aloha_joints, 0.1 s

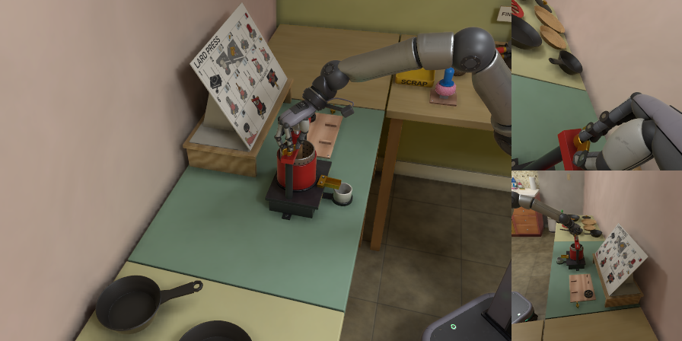R joints 149 13 -44 85 69 -42 -78, 541 -435 218, 20 5 -98, 98 -10 19, 14, tips 10 17 104, 19 38 104, 5 48 106, -8 36 48. Torso joints 677. Base. Camera 1021 376 943, -33 -69 -65, -88 46 -5
[2.606, 0.219, -0.759, 1.486, 1.202, -0.738, -1.355, 0.17, 0.010, 0.017, 0.104, 0.019, 0.038, 0.104, 0.005, 0.048, 0.106, -0.008, 0.036, 0.048, 0.677, 0.000, 0.000, 0.000]

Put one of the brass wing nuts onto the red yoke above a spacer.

[2.591, 0.114, -0.782, 1.578, 1.286, -0.606, -1.242, 0.00, 0.013, 0.030, 0.102, 0.018, 0.037, 0.103, 0.005, 0.041, 0.103, -0.008, 0.036, 0.048, 0.678, 0.000, 0.000, 0.000]
